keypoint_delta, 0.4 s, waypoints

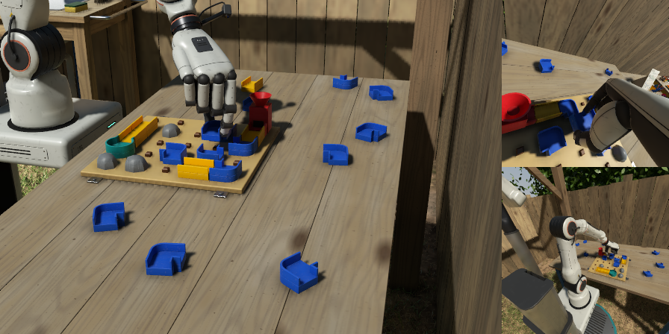R -75 470 1250, 1 100 0, 48 0 -88, 29, tips 21 32 176, 21 100 178, 9 64 89, -14 61 80, -31 59 72. Base. Camera 545, 0 42 91, 100 1 0

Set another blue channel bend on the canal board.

R501525497508499487493499513t500512498i501488498m500499500r500500500l501500500 B500500500
